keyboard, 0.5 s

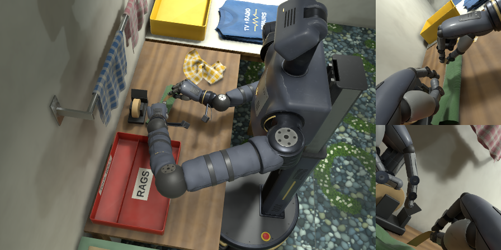R -31 1240 960, -73 61 30, -57 -79 23, 0, tips 14 41 125, 16 52 126, 7 45 62, -10 43 56, -22 42 51. L -67 1242 835, -1 97 26, 7 26 -96, 0, tips 32 -78 94, 29 -110 121, 5 -40 64, -10 -38 59, -22 -37 55. Base. Camera 2099, 3 84 54, 100 -3 0

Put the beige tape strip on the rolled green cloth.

R> a10 f2 w4 e12 j1
